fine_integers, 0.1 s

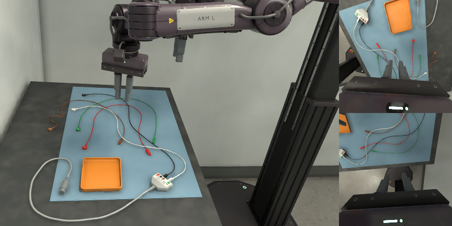R 441 30 235, 0 0 -100, 0 -100 0, 35. L 614 176 162, 0 0 -100, 95 -33 0, 16. Camera 671 953 566, -21 -84 -49, -98 17 13
44138,3033,23497,31381,18,-57,3531,61429,17569,16229,-25565,-18236,-71,1623

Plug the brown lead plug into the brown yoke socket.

44195,3047,22780,31379,18,-57,3530,61420,17549,15542,-25561,-18232,-75,1622
